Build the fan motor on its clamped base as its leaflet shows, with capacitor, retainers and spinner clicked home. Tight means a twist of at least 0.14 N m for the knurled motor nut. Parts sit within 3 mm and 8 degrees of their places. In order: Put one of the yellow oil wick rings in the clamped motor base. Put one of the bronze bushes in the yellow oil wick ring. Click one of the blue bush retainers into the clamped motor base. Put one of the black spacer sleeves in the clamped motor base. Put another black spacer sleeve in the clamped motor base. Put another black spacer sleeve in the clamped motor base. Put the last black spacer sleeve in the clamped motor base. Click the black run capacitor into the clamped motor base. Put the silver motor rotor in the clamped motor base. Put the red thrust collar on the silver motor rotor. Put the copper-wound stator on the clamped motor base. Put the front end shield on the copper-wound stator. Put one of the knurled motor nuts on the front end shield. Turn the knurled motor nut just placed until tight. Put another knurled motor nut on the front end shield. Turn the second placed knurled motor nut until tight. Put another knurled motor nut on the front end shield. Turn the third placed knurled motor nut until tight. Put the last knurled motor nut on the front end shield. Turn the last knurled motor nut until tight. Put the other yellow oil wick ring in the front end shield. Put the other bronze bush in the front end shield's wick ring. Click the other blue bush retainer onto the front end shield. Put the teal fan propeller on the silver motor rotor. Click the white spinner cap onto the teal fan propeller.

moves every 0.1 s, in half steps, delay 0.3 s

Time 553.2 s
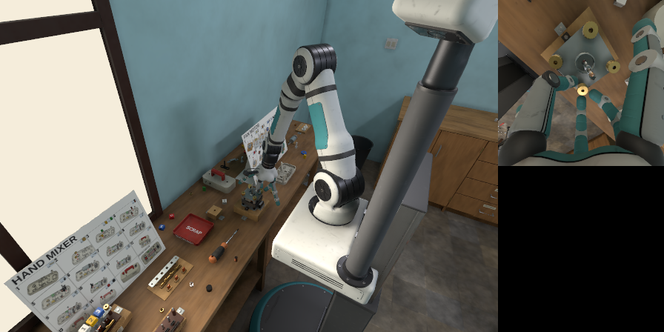C536 R518706485487599504553504584027t500479647i603467637m513518646r488517647l395466637e547552445

R499498504499410502500l496499496
R499498502499414504500t500502500m498499500r501499500l495498495
R500498500499446502500t500505500m496496500r503496500
R500500500500482500500t500505500
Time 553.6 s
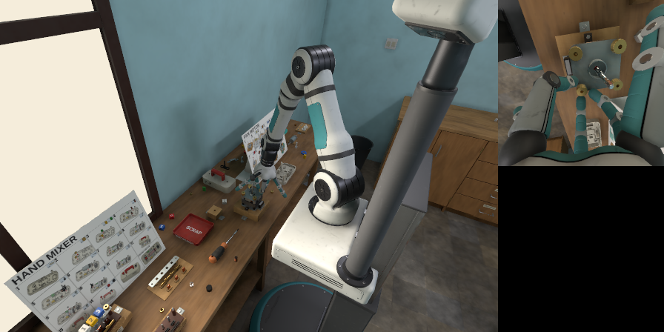C536 R518706485489599496495504600027t500479647i612464630m513517647r488517647l392465634e547553447

Rt500505500m497495500r503496500
R503498499500500500500t500505500m497495500r503495500
Rt500500499m497495500r503495500
Rt500506497m497495497r503495497
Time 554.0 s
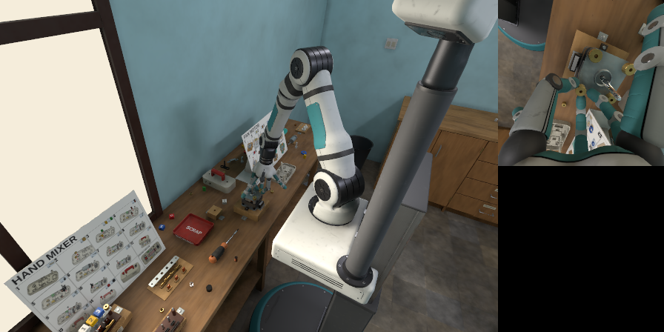C536 R518706486490599490455504589019t500483647i612464629m510515647r490515647l391464633e546554449

Rt500520487i496501503m489485488r510485488l499500499
Rt500532476i494502505m483477478r517477479l502501502
Rt500535471i494502505m481474475r519474475l505502504
Rt500534472i494502505l505502504
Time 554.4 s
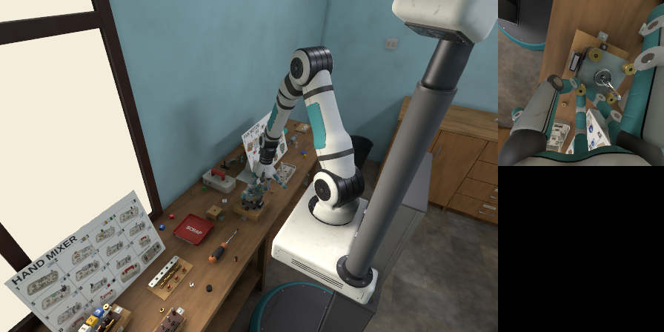C536 R518706486490599490455504589014t500484647i612464630m509511648r491512647l390464632e546554449

Ri494502505l505502504
R502496501500502500500t500533473i494502504r517473476l506502504
R503496499500520500500i494502504
R504496499500542500500i494502504r516473477l504501503
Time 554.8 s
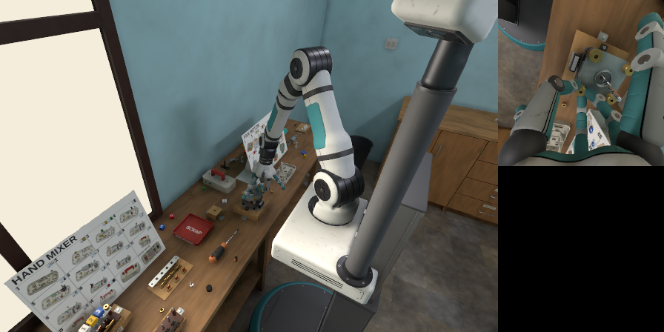C536 R517706485490599490455504589011t500486646i605466636m508510646r493512646l396466637e546554449

R504496499499554502500t500530478i493502504m483478480r514475481l505501503
R504496499499554502500t500528480i493502504m483480482r512477483
R505496498500554500500t500531477i493502504m480478479r515476480l501500500
R503498497500554500500t500533473i494502503m478476475r516474477l501500500
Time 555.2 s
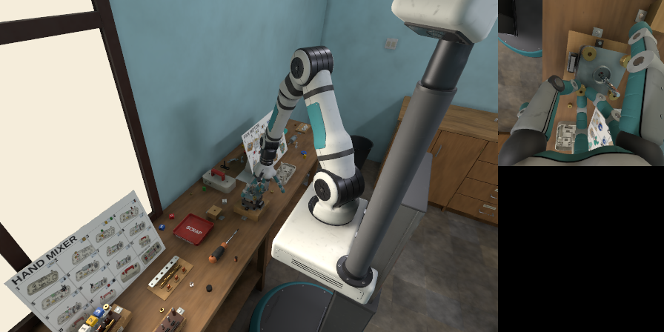C536 R518706486488599493475504597011t500486646i598468641m509509646r493512646l401468641e546554449

R503498497500554500500l502501501
R505496498500554500500m477476474r517475477l504501502
R504498495500552500500
R504498495500550500500
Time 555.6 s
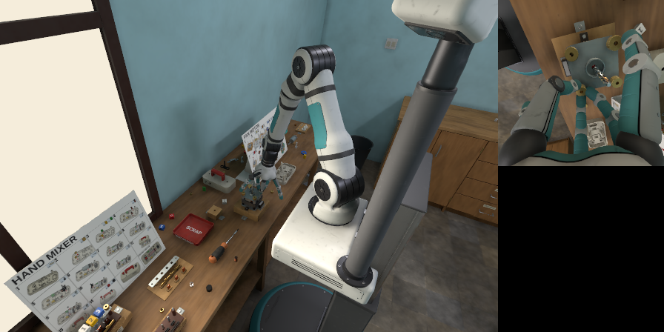C536 R518706485486599498517504598011t500487646i590471645m510510647r492511646l405469642e547553447

R506496496500532500500r517475478l502501501
R505498498500512500500
hold
hold
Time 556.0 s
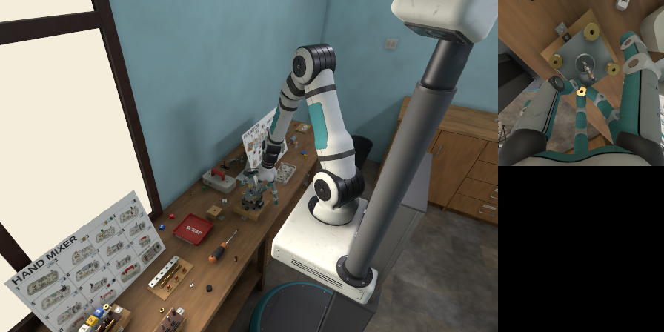C536 R518706485486599504553504585011t500487646i589471645m510510647r493511646l408470644e547552445

Rt501533473m476476473r517476478l502501500
Rt501526481m482480481r513481484l501500500
Rt500509495m493493495r505493496
Rt500499500m500501500r499500500l498499500
Rr499500500
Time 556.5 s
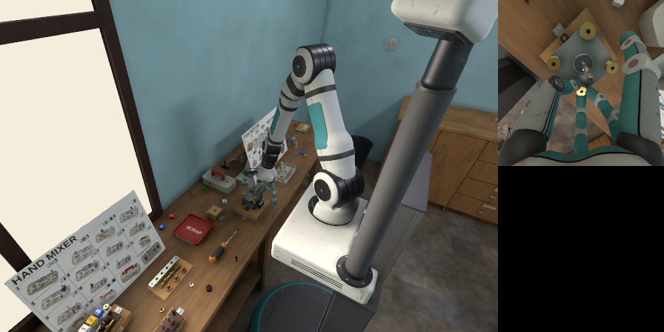C536 R518706485487599504555504583011t500487646i589471645m510510647r493511646l411471645e547552445

R503498497t500500499m500501499r499500499
Rt500500499r499501499
Rt500498499m500502499r498503500
Rt500494499i508497496m502505499r497505500l493498496
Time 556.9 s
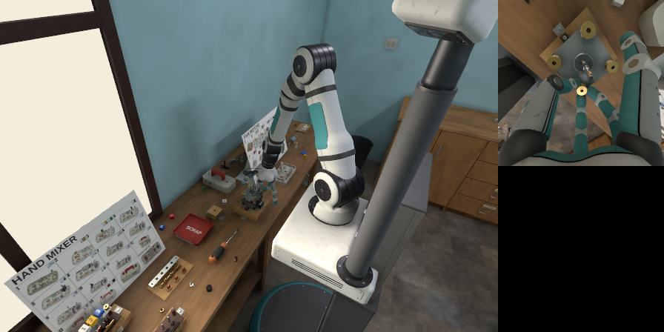C536 R518706485487599504555504583016t500484647i589471645m512512648r492512646l409470645e547551445

Rt500494500i513496492m501506499r497504501l486496491
Rt500497501i516495490l486496490
R502498501500492500500i513496491m500502500r498502501l487496490
R500498500501460498500i510497493m499500501l491497492
R499498502499428497500i508498494l493498494
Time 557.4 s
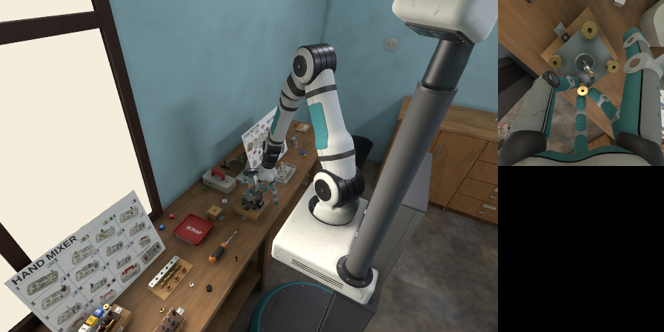C536 R518706485487599504555504584024t500479646i595469642m513516646r489516646l403468641e547551445

R499498504499414497500i505498495
R499500504500410500500i503499497l498499498
R499498504499410502500
R499498502499416502500t500502500m498498500r501499500
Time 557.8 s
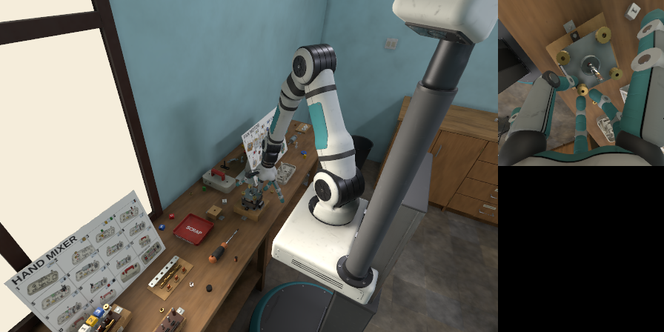C536 R518706485487599500528504596027t500479647i610465632m513518647r487517646l390464631e547552446

R500498500499448502500t500505500m497495500r503496500
Rt500505500m497495500
Rt500505500m496495499r503496500
R502500501500500500500t500505500m496495499r503496500
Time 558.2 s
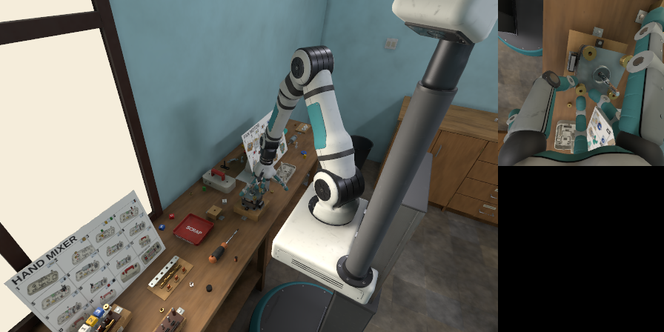C536 R518706486490599492461504592026t500479647i610464632m512517647r487517647l388463629e546554449

Rt500500499m498497500r503496500
Rt500507495m496494496r504495496l500500501
Rt500521486i500500499m489485488r511485488l503501503
Rt500532475i497501502m482477478r516477479l506502505
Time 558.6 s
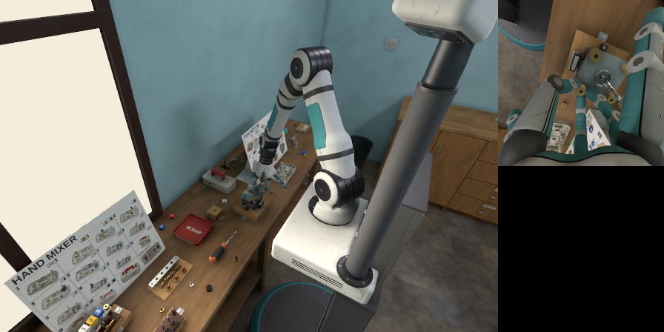C536 R518706486490599490455504589016t500484647i610464632m509512647r490513647l388463629e546554449

Rt500534472i495501504m481475476r517476477l506502505
R503496499t500533473i496501503r516475478l506502505
Ri497501502m483476477l506502505
R503496499500504500500t500532474m483475477r513474479l506502504
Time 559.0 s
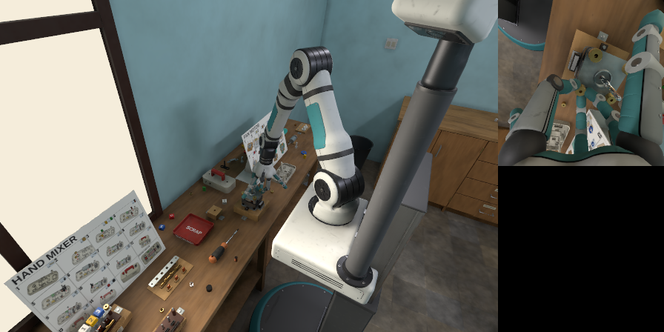C536 R517706486490599490455504589012t500485646i607465635m508510646r493512646l390464632e546554449

R504496499500524500500r512474479l506502504
R504496499500544500500i502500499l506502504
R504496499500552500500l507502504
R507496498500554500500r511473479l507502504
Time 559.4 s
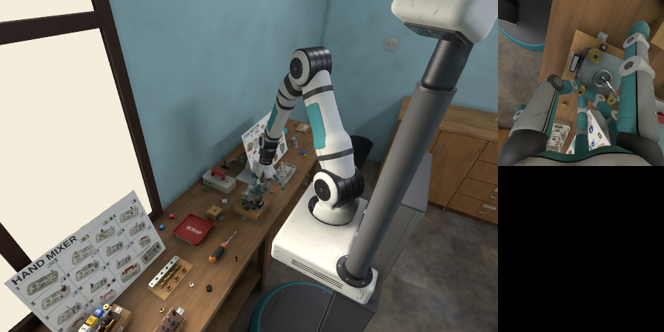C536 R517706485490599491456504590011t500486645i598468641m507510646r495512645l397467637e546554449

R507496498500556500500i501499499l507502504
R507496498499556502500
R508496496499554502500r510473480l504502502
R506496496500554500500i499500500
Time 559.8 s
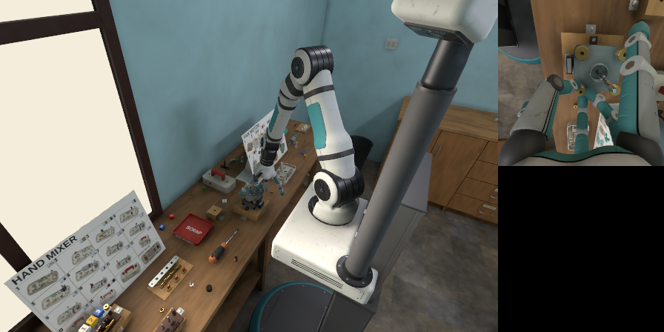C536 R518706486487599495491504599011t500486645i599468641m508510646r495512645l405469642e547553448

R506496494500556500500t501532474i498501501
R506496494498552499500t501532474i497501502r509472480
R506496494498532499500t501532474i496502502
hold
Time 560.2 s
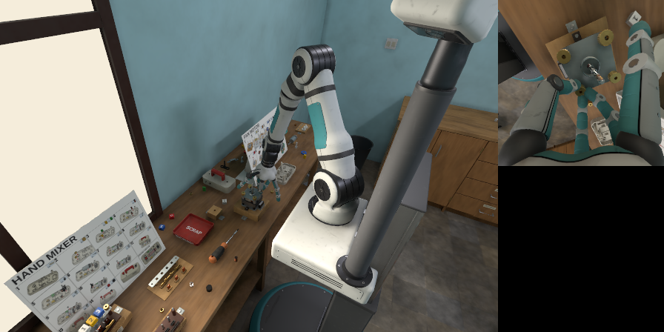C536 R518706486486599501532504595011t500486645i599468641m508510646r495512645l411471645e547552446

hold
Rt501526482i499500501m486481484r510480485
Rt500509495i501500500m495493495r502492496
Rt500499500m499500500r499500500
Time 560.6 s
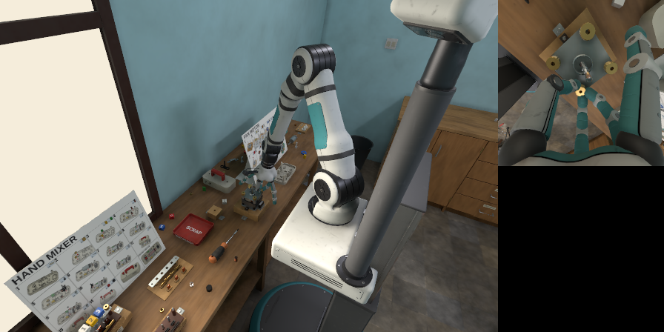C536 R518706486486599504554504584011t500486645i594470643m508510646r495512645l411471645e547552445

Rm499500500r499500500
Rt500500499m499500499
Rt500500499m499500498r499500499
Rt500498499m500501498r498502499
Rt500497499m500502498r497503499
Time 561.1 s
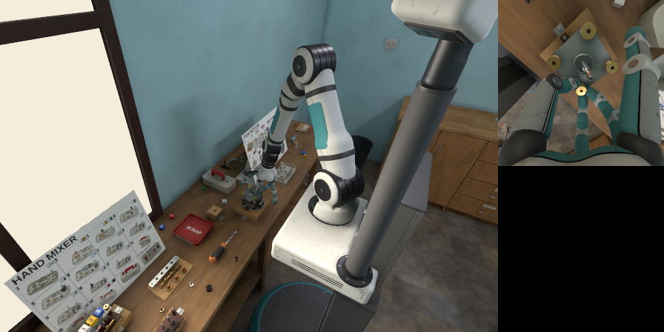C536 R518706485486599504554504584015t500483646i595470643m510511647r495514646l411471645e547551445

Rt500497500
Rt500499500m500501499
R502498501500494500500t500501501r500500501
R500498500501462498500t500501500
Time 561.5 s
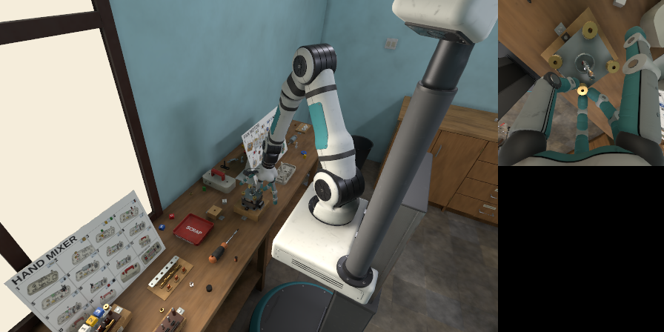C536 R518706485487599504554504584019t500482645i595470643m512514646r493515645l411471645e547551445

R499498502501428498500i502499498m500500501r500500501l497499499
R499500504501412498500i505498496m501501501r499500500l493498497
R499500502498410499500t500499501i506498496m501501501l493498496
R499498502497410501500t500498501i510496493m501502501r497500501l488496493
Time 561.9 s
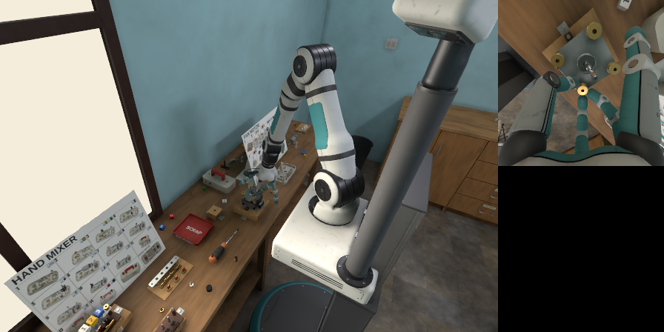C536 R518706485487599502543504590022t500481646i595470643m512515645r492517645l411471645e547552445

R499498502499416502500t500499501i515495489m499500500r498499501l482494486
R499498502499448502500t500503500m497497500r500497501
Rt500504500r502496500
Rt500504500m497497500r502496500l495498495
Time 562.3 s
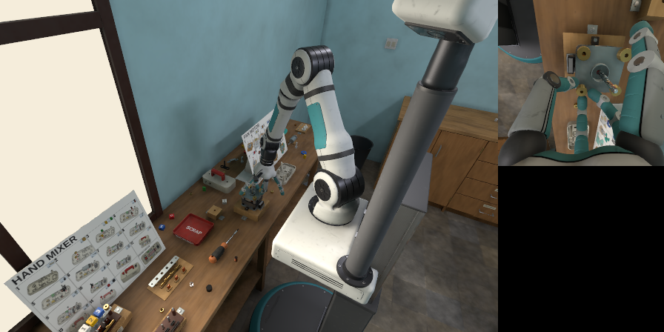C536 R518706485489599493476504597023t500480646i601467639m512516646r490517645l403469641e546553448

Rm497496500r503496500
Rt500499500r503496500
Rt500506497m497496497r503495497
Rt500520488i498500501m490486489r510486489l499499499
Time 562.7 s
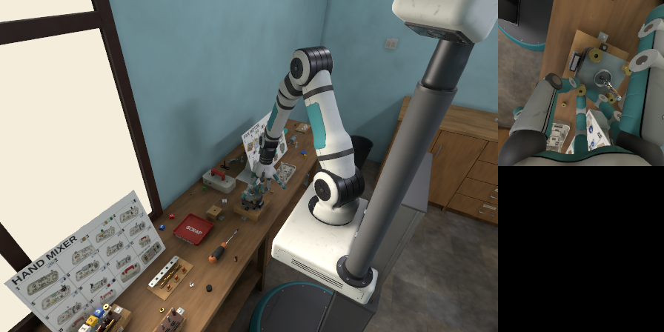C536 R518706486490599490454504589017t500483646i612464630m510513646r491513646l392465634e546554449

Rt500531477i495501504m484478480r516478480l502500501
Rt500533473i493502506m483476478r517475477l504501503
Ri495502504l505502504
Rt500532474i496501503m484475478l503501502
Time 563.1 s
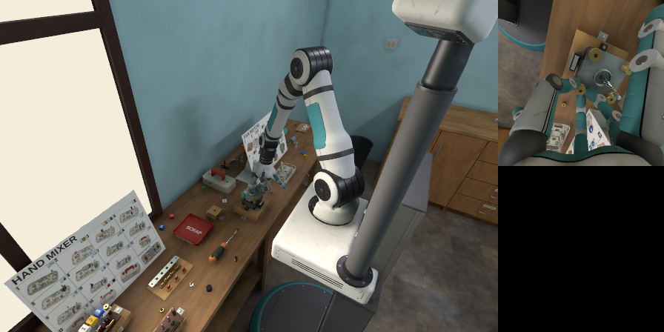C536 R518706486490599490455504589013t500484646i611464631m508511646r492511646l392465633e546554449

R501496498500504500500i497501502l501501501
R503496499500524500500
R503498499500544500500
R503496499500552500500
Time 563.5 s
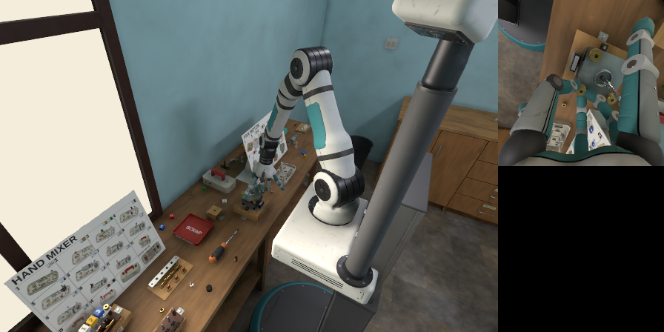C536 R518706486490599490455504589011t500486645i601467639m507511645r494511646l400467640e546554449

R505496498500554500500t500531475m482477478r513473478l501500500
R505496498499554502500
R505496498499554502500t500528479i502499498m481480481r508473481
R506496496500554500500t500531475m480478478r509471478l504501502
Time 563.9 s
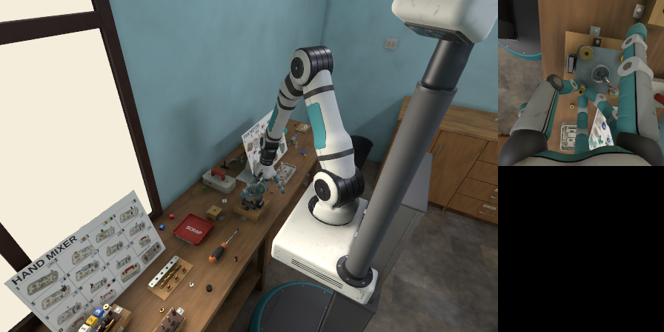C536 R518706486488599493481504598011t500486645i597468642m509509645r496513645l400468640e547554448

R506496496500554500500i503499498l506502503
R506498496500554500500t501531475m479479477r508470478l506502503
R504496495500550500500t501531475l505502503
R504496495500530500500t501531475m477480477r506470478l505502502
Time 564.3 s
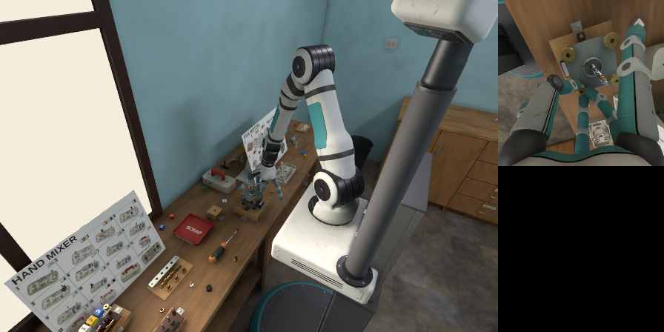C536 R518706485486599499523504597011t500486645i595469643m510509645r497513645l402468641e547552447

R506498496500510500500
Rt501531475r506469478
Rt501531475r505469478
Rt501524482m484483484r507476483
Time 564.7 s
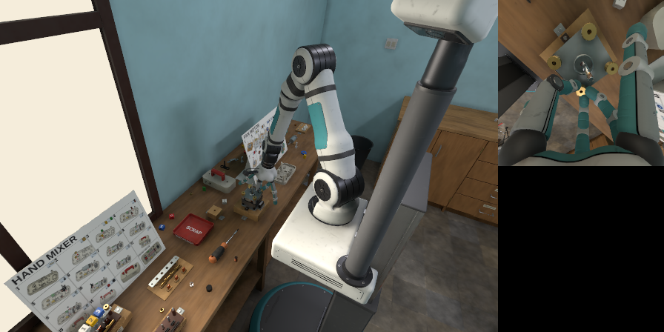C536 R518706485486599504554504584011t500486645i597468642m511508645r498513645l409471644e547552445

Rt500509495i501500500m493494496r502491496
Rt500499500m500501500r499500500
Rr499500500
R503498497m499501499r499500499
Rt500500499i499500501m499500499r499500499
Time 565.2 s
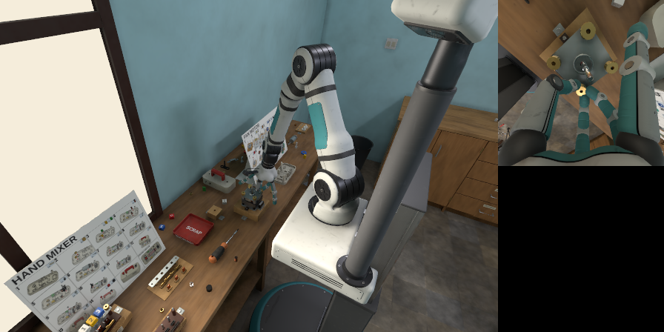C536 R518706485486599504555504584013t500485645i598468642m512509646r498514645l411471645e547552445

Rt500497500i500500501m500502499r497502500l498499499
Rt500496500i501500500m500503499r496502500
Rt500497500m500503499r497502500
Rt500500499r499501500
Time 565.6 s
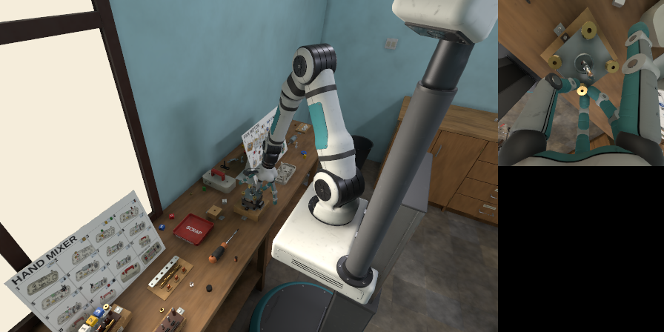C536 R518706485486599504555504584017t500484645i598468641m514511646r497515645l411471645e547552445

R503498499500494500500t500502500m500501500
R500498500501462498500t500500501i507498495m500502501r497501501l491497495
R499498504501426496500t500499501i509497493r496501501l486496492
R499498504499412497500t500498501m499502501r496500501l486496492
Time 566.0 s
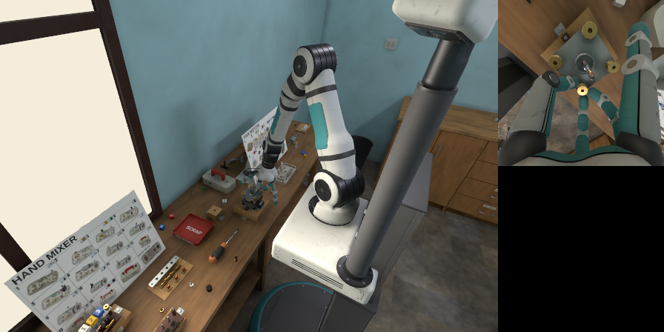C536 R518706485486599504554504584022t500481645i598468641m514514645r494517645l410471644e547551445

R499498502498410499500i505498496m499502501r497500501l488496492
R499498504499410502500t500498501r498500501l491497493
R499500502499418504500t500501500i508498493m498500500r499499500l493498494
R500500500499450502500t500504500i506498494m497496500r502496500
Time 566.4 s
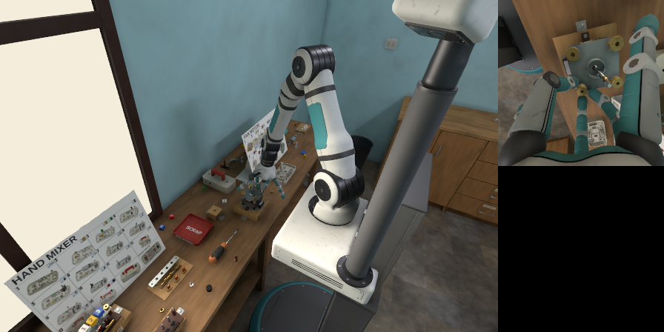C536 R518706485488599496502504600024t500480646i605466636m513516646r490517646l396466636e547552447

R500498500500482500500t500505500m497496500l498499498
Rt500504500m497496500r502496500
Rt500505500m497496500r502496500
Rt500499500m497496500r503496500
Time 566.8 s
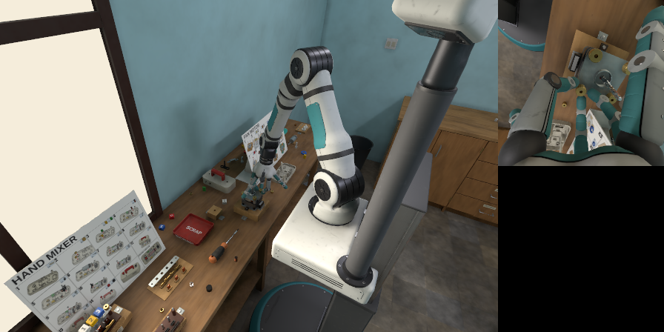C536 R518706486490599490455504589021t500482646i610464632m511515647r489516647l388464630e546554449

Rt500499500m498497500r500499500
Rt500515492i503499497m492490493r507490493l502501502
Rt500529481i501500500m486481484r514481484l504501504
Rt500536471i497501502m481475475r518474476l506502505
Rt500534472i495502504l506502505
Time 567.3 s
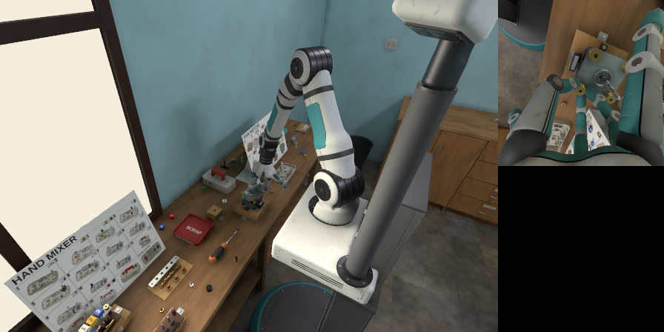C536 R517706486490599491454504589016t500482647i609465633m509511648r491513648l387463629e546554449

Ri494502505m483475476l507502506
R504496499500504500500i494502504r514473478l504501503
R504496499500524500500i494502504
R506498500500544500500m484474476l502501501
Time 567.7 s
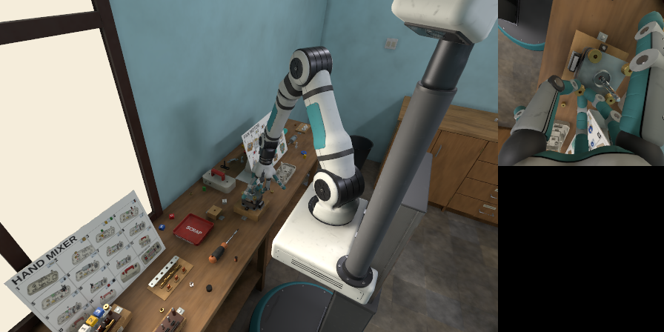C536 R517706485490599490454504589010t500486646i606466635m506510646r494512645l395466636e546554449

R506496500500554500500i494502504r512472478l502501501
R505496498500556500500i494502504m481475476l503501502
R505496498499556502500m479476475r507471479l505501503
R505496498499554502500
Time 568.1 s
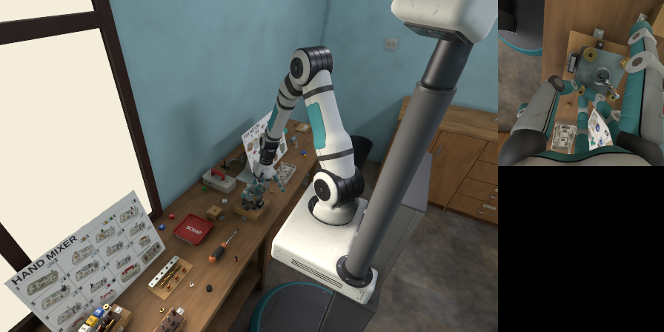C536 R517706485489599492470504595010t500486646i599468640m509509646r497513645l400467640e546554449

R505496498500554500500t501532474m476478475r504469480
R503496497500556500500
R503496497500556500500t501532474i501500499m474479475r502468480l502501501
R503496497500550500500t502532474m472480475
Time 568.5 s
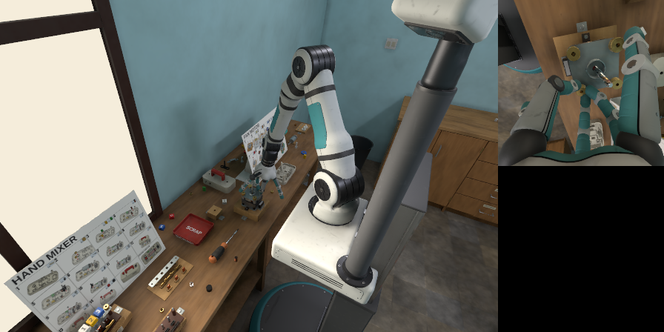C536 R518706485486599497512505599012t500487645i594470644m512507646r500514644l404469642e547553447

R501496498502530501500t502532474i500500499m469481474
Rt502532474i498500501m468482474l502501501
R502496501500504500500t503532474i497501502m467482473
Rt503532474i496501502
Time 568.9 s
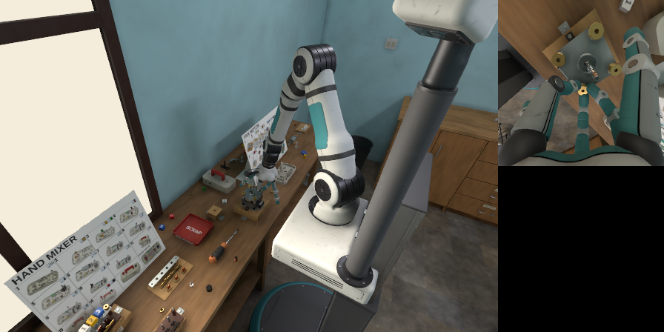C536 R518706485486599503550505586012t500487645i594470643m516505646r498512645l406469643e547552446

Rt503532474i498501501m466482473l501501500
Rt502525482m473483479r507476484l501500500
Rt501509495i502499499m491494495r502492496
Rt500499500m501500500r499500500l499499500
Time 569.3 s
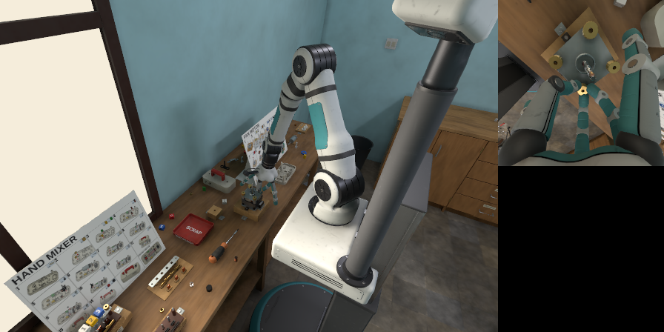C536 R518706485487599504554504584012t500487645i591470645m516506646r497512645l408470644e547552445

Rr499500500
R500498500t500500499m500501499r499500499
Rt500500499m499501499r499500499
Rt500498499m500503499r498502499
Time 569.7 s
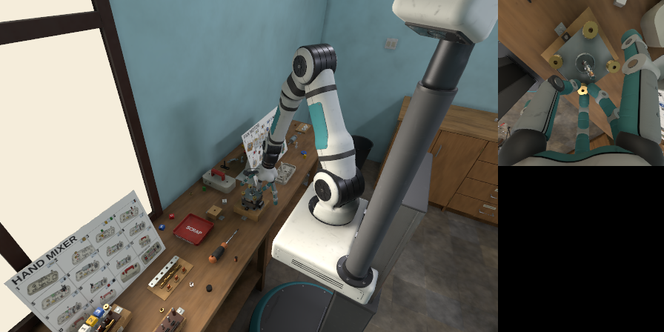C536 R518706485487599504554504584015t500486646i591470645m517506647r498513645l409470644e547552445

Rt500495500i507498496m501508500r494504501l493498496
Rt500494500i513496492m498509500r492504501l489497493
Rt500496501i515495489m497507501r494502502l489497492
R503500499500494500500t500499501i512496491m497504501r496500501l490497492
